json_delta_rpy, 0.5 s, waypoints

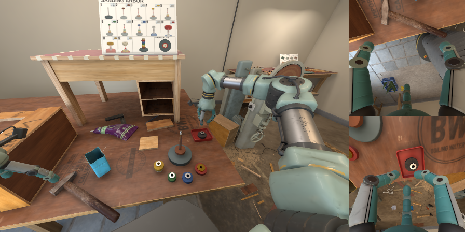R 536 -430 902, 0 1 -100, 55 -83 -1, 37, tips 0 -27 147, 23 13 147, -23 13 147. L 398 268 986, 0 0 -100, 0 -100 0, 142, tips 0 82 147, 71 -41 147, -71 -41 147. Base. Head -25 33. Camera 106 -38 1300, 76 -35 -55, -42 -91 0

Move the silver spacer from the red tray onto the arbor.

{"right": {"position": {"x": 0.1, "y": -2.5, "z": -83.1}, "rotation": {"roll": -0.3, "pitch": -0.3, "yaw": -6.5}, "grip": 0.27, "thumb": {"thumb_x": 0.0, "thumb_y": -0.1, "thumb_z": 0.1}, "index": {"index_x": 0.5, "index_y": 0.4, "index_z": 0.2}, "middle": {"middle_x": -0.9, "middle_y": 0.4, "middle_z": 0.2}}, "left": {"position": {"x": -0.1, "y": 0.1, "z": 0.0}}}
